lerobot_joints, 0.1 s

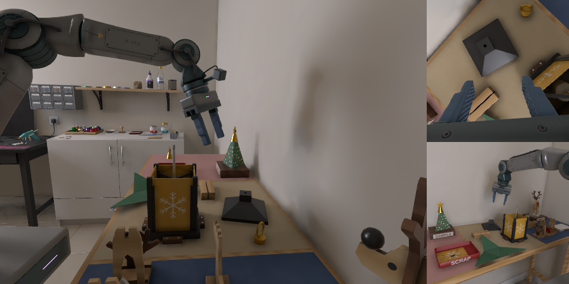R joints -67 26 -55 82 12 63 49, 580 233 220, 36 -6 -93, -53 -84 -15, 60. Torso joints 405. Camera 579 -365 327, 0 98 -20, 100 0 3
{"j1.pos": -67.3, "j2.pos": 25.7, "j3.pos": -54.9, "j4.pos": 82.3, "j5.pos": 12.1, "j6.pos": 63.2, "j7.pos": 48.7, "grip.pos": 54, "t1.pos": 404.5}

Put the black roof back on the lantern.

{"j1.pos": -63.6, "j2.pos": 29.6, "j3.pos": -50.5, "j4.pos": 85.6, "j5.pos": 11.5, "j6.pos": 50.8, "j7.pos": 37.6, "grip.pos": 54, "t1.pos": 404.5}
